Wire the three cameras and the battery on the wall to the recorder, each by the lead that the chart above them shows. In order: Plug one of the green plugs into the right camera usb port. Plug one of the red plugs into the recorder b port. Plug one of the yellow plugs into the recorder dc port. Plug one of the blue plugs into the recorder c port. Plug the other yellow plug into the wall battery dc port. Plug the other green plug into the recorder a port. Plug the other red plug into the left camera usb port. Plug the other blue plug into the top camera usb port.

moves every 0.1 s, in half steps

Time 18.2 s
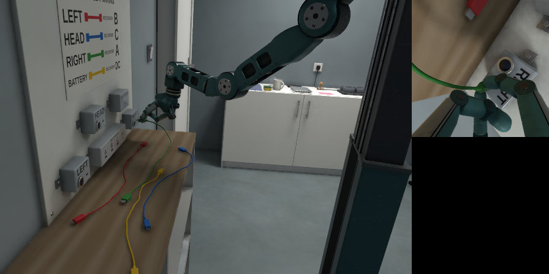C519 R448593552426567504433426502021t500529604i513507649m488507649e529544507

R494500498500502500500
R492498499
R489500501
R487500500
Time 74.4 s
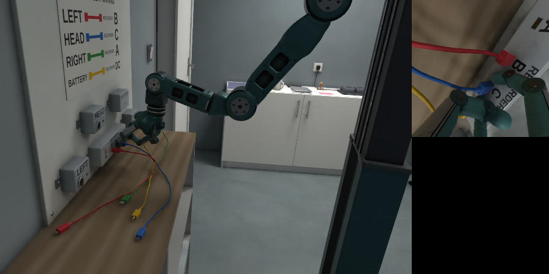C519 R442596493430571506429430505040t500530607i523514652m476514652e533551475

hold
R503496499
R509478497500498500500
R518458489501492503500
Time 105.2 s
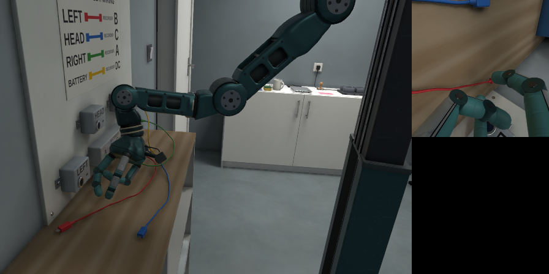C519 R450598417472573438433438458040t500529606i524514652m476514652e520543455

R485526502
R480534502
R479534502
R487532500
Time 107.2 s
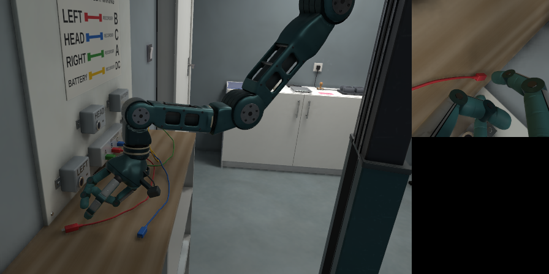C519 R445600402441570460435429471040t500529606i524514652m476514652e529548444

R459494491512496514500
R478496495506498508500
hold
hold
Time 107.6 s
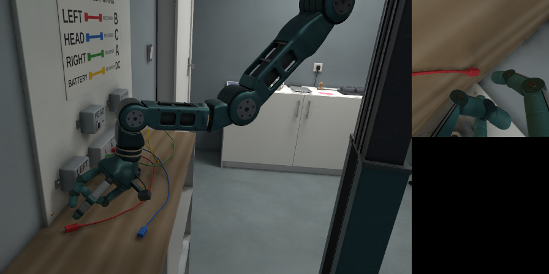C519 R439599401437568463441427465040t500529606i524514652m476514652e526545442

R496514501
R490528499500502500500
R488536498
R489534496
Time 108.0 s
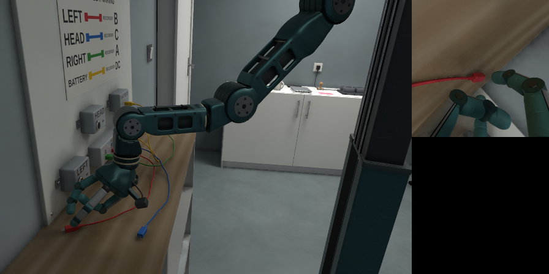C519 R437605401437568463441427466040t500529607i524514652m476514652e524543441

R492532498
R496526499
R502516501
R502506501
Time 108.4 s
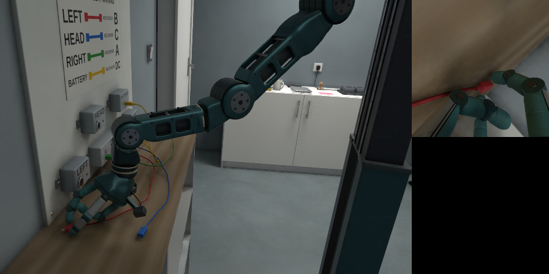C519 R437609400437568463441427466040t500529606i524514652m476514652e521540440

hold
hold
Ri492495500m509495500
Ri487493497m513493497
Ri485491494m515491494
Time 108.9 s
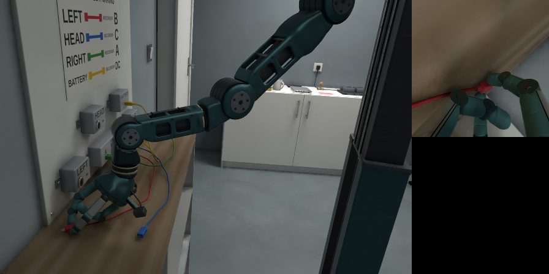C519 R437609400437568463441427466027t500529607i516509651m484509651e521540440

Ri484491492m516491492
Ri485491490m515491490
Ri485491490m515491490
hold
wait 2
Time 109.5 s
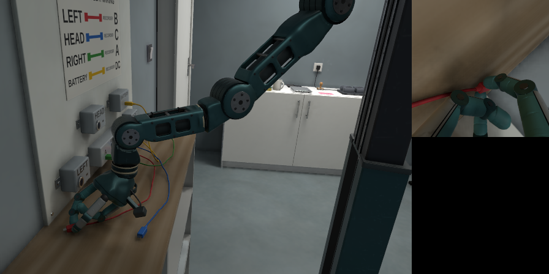C519 R437609400437568463441427466022t500529607i512507649m488507649e521540440

R515480500500504500500
R528458498500508500500
R528432496500518500500
R519414500502528501500
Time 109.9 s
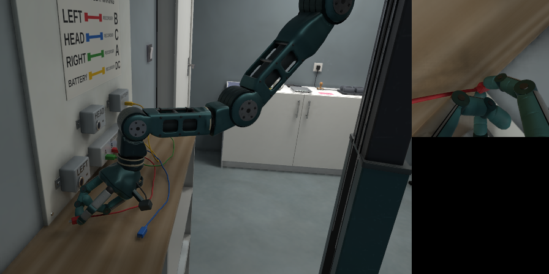C519 R441602400435568467439427470022t500529607i512507649m488507649e527546441

R510412516500536500500
R506422535500538500500
R506444561500538500500
R506464580500536500500
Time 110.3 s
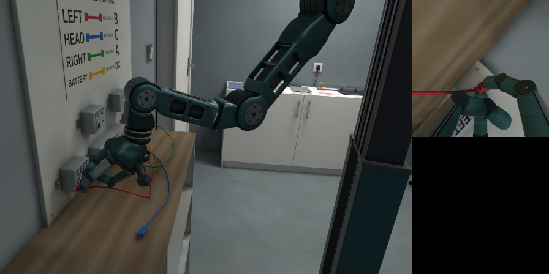C519 R442587405429568483434427484022t500529606i512507649m488507649e530548441

R509480591500536500500
R509486591500536500500
R508490576500528500500
R503494556500516500500
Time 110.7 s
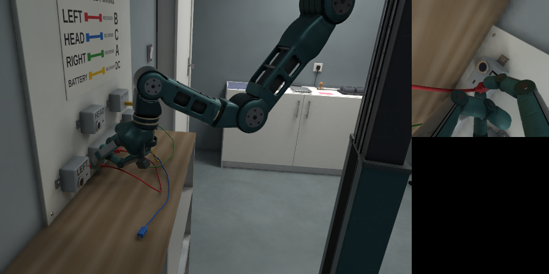C519 R444582426427568502432427503022t500529607i512507649m488507649e532551447

R501498530
R501500511502502501500
hold
hold
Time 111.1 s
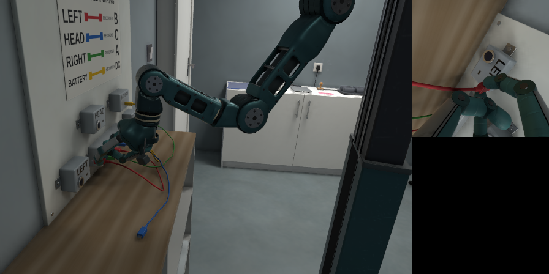C519 R444582430427568505432427504022t500529606i512507649m488507649e533552448

hold
hold
R499510502
R499520504
